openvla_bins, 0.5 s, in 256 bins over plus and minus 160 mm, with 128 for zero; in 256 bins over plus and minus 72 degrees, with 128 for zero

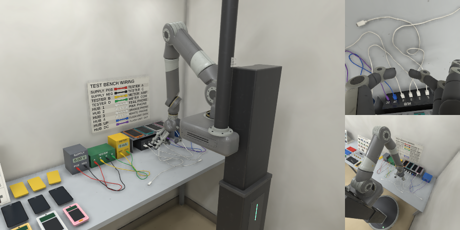R -1 177 1521, -3 92 39, -91 14 -39, 28, tips 0 -27 158, 30 122 159, 0 24 160, -30 124 157. Base. Camera 721, 1 -96 -30

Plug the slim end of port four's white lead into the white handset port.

225 123 141 124 168 141 47 128 128 128 128 127 128 128 128 128 128 128 128 128 128 128
